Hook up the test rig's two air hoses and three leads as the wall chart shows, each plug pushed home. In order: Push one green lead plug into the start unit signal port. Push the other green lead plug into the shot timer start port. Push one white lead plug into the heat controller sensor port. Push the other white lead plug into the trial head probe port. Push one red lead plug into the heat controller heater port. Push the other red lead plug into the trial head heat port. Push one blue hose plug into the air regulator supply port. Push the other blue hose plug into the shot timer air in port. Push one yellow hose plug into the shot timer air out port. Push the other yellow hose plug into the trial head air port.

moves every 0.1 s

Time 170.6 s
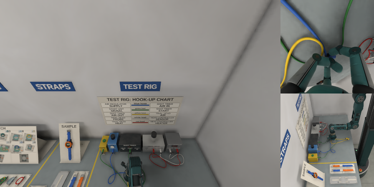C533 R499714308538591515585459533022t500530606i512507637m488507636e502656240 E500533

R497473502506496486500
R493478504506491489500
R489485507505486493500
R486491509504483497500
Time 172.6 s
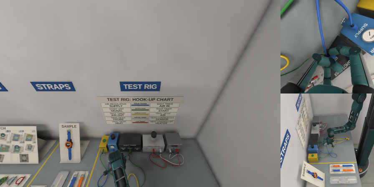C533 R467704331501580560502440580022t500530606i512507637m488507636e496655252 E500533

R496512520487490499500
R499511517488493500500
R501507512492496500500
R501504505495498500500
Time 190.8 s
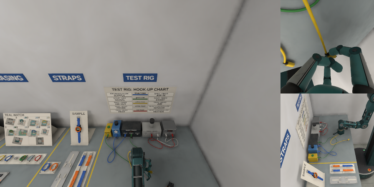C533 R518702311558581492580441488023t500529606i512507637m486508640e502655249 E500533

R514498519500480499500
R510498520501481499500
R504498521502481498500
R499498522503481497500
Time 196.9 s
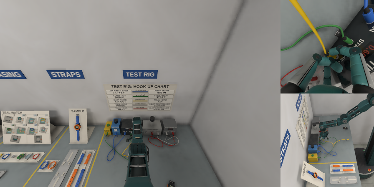C533 R495702376497591541495459591022t500529606i512507637m487507638e499625306 E500533

hold
R500497506
hold
hold
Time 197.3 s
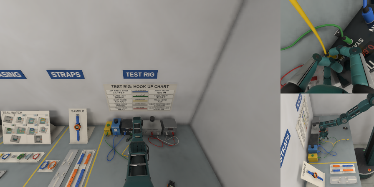C533 R495702377497592540496460591022t500530606i512507637m488507638e499624307 E500533

R501498506
hold
hold
hold
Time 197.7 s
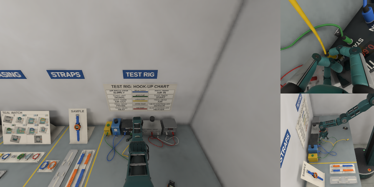C533 R495702377497592540496460591022t500530606i512507637m487507638e499623307 E500533

R500497508
R500496510
R501495512
R501495514
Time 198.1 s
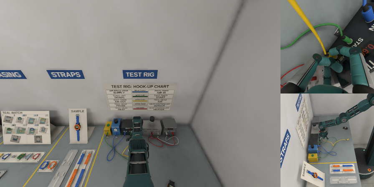C533 R495702378497592540496460592022t500530606i512507636m488507637e499620309 E500533

R500495514503500500500
R499495514504500500500
R500495512504500500500
R501494511506500500500
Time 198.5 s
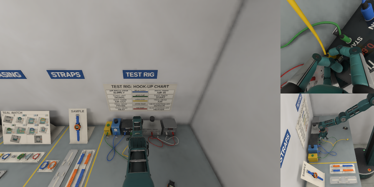C533 R495702379497591541495459591022t500530606i512507636m488507637e499619310 E500533

R500494511507500500500
R500494512507500500500
R500494512506500500500
R500494512506500500500
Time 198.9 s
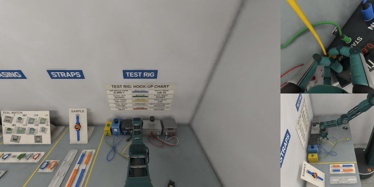C533 R495702379497589546495453588021t500529606i512507636m488507637e499626305 E500533

hold
hold
hold
R500495508
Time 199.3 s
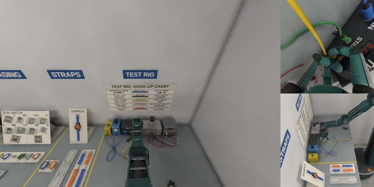C533 R495702379498588548495452587022t500530606i512507636m488507637e499628303 E500533

R500497504
R500497501
R500498498
R500498498
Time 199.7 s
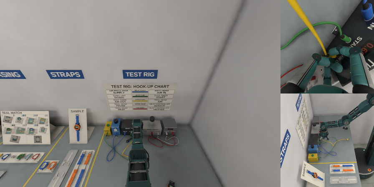C533 R495702378498587550495450587022t500529606i512507637m488507637e499631300 E500533

hold
hold
Ri498499498m499500500
Ri518510507m482510507
Ri521512509m479512509
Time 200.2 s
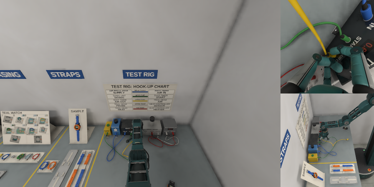C533 R495701378498587550495450587033t500530606i519511640m480511641e499631300 E500533

Ri521512508m479512508
Ri500500505m499500505
Ri492495504m510494503
Rt500500501i490494504m510494504
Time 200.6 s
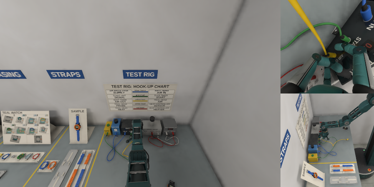C533 R495701378498587550495450586045t500530606i528516647m473515648e499631299 E500533

Ri494497503m510494503
Ri497498502m503498503
Ri498499502m500500502
Ri498499502
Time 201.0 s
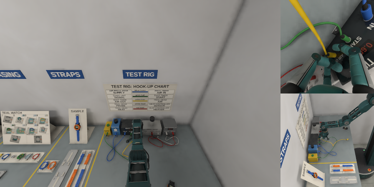C533 R495701378498587550495450586035t500530607i522513651m481511652e499631299 E500533

hold
R500499499501500500500
R500493495505501500500m499500501
R500486489509502500500
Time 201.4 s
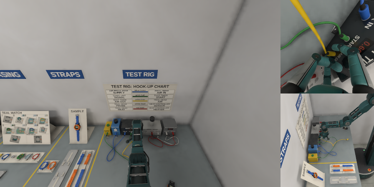C533 R495700376498584554496446584035t500530607i521512652m480512652e499633296 E500533

R499482480513502501500
R499482475515502501500
R499485474515502501500
R499488479512502500500
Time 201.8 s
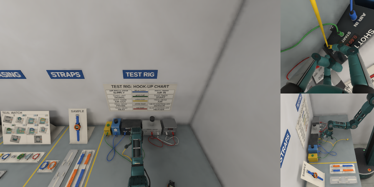C533 R495692368499572569499431572035t500530607i521512652m479512653e500647278 E500533

R499493487507501500500
R499498496503501500500
R500500500
hold
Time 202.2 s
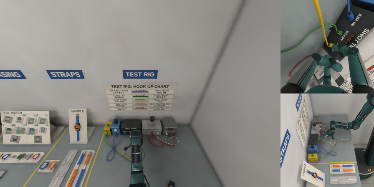C533 R495691366500569572500428569035t500530607i521512652m479512653e500649272 E500533

R500499499t500489511i499500491m501500491
R500497493502505501500t500463526i500500485m499500485
R499495486503510503500t500451529i501500486m499500486
R499493479504514504500t500462518m498501492
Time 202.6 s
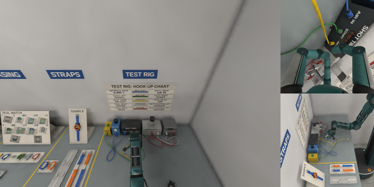C533 R495690363503568573506427568013t500499631i519511639m481511640e500651268 E500533

R498491476505517505500t500477507
R498492474504518505500
R499494474503519506500
R499495474502519506500
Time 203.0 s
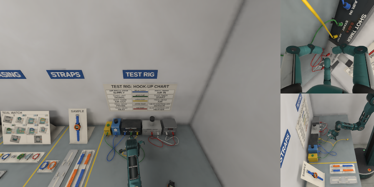C533 R495686352519564574530424558031t500476638i520512637m480512637e499654258 E500533

R499496474502518506500t500500499
R499497474501518506500
R499498474500518507500
R499498474500519507500
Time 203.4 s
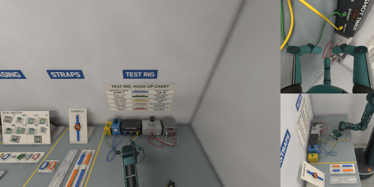C533 R495685341532566568551428547031t500476637i520512637m480512637e500655250 E500533

R499499475499519507500
R499500475499518506500
R499501475498518506500
R499501475498518507500
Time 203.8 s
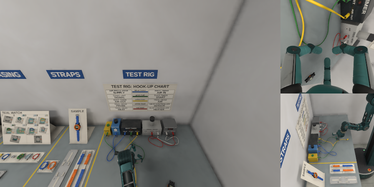C533 R494685330542571557567434532031t500476637i520512637m480512637e501656244 E500533

R499501476498519507500
R499502476498519506500
R499502476497518506500
R499502477497518506500
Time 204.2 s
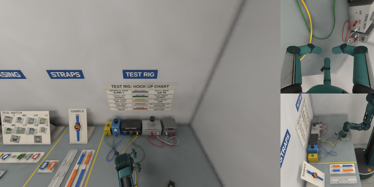C533 R494686320548576543579441515031t500476637i520512637m480512637e502656241 E500533

R500503478497519506500
R500503478497519506500
R500504478496518506500
R499504478495518505500
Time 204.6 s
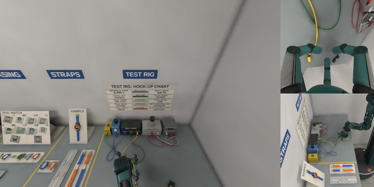C533 R494688310551582526585448496031t500476637i520512637m480512637e503656238 E500533

R500505479495519504500
R500506480495519504500
R500506481495518504500
R500507481495518504500
